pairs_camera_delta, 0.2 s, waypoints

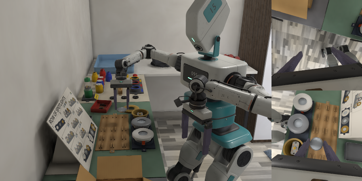R -83 102 1627, 2 100 -3, -100 2 -3, 58. L 243 217 1133, 1 93 36, -43 -32 85, 128. Base. Camera 778, -1 -93 -36

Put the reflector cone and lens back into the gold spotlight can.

R: position x=+37 y=-20 z=+8 rotation rx=+0.0 ry=+0.0 rz=-0.3 grip=-5 | L: position x=+0 y=+0 z=+0 | base forward=+0 left=+0 turn_left=+0.0
